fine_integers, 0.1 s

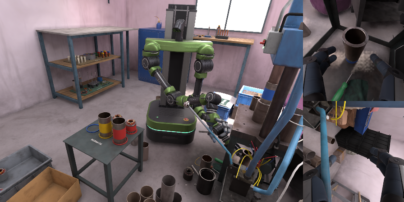R 722 246 527, 91 25 -33, 19 44 87, 82, tips 0 -51 145, 12 47 147, -12 48 147. L 438 540 176, 6 79 -62, 100 -8 0, 83, tips 0 51 146, 12 -50 146, -12 -49 147. Base. Camera 1541 -83 1119, -89 -7 -45, -10 99 4
72163,24573,52732,8987,18185,9555,8190,0,-5150,14494,1152,4736,14693,-1152,4766,14656,43766,53979,17627,-17532,-16220,-8521,8308,0,5053,14596,1151,-4985,14629,-1152,-4945,14690,0,0,0

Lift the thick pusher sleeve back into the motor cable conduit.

72373,25167,53476,9136,18053,9675,6491,0,-3620,14640,1151,4697,14688,-1152,4776,14639,43741,53976,17622,-17520,-16208,-8537,8341,0,5082,14594,1152,-4996,14621,-1152,-4950,14685,-4,-5,-6
